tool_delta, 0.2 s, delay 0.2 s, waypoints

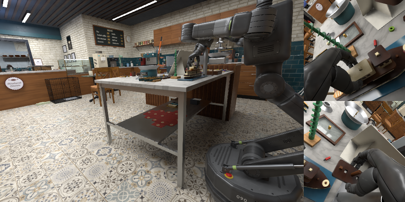R 454 -78 1306, 1 100 0, -79 0 62, 45, tips 15 15 124, 24 75 126, 6 76 125, -10 42 56, -22 42 51. L 358 34 1159, -1 100 0, 75 1 -66, 35, tips 15 -20 124, 24 -70 125, 6 -70 125, -10 -42 56, -22 -42 51. Base. Camera 934, -1 27 96, 100 4 0

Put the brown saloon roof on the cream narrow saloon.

R500500500500500500486t502512499i499494499m500494499r500499500l500500500 L500500496499501500503t500502500i500498500m500498500r499501501l501502501 B500499501
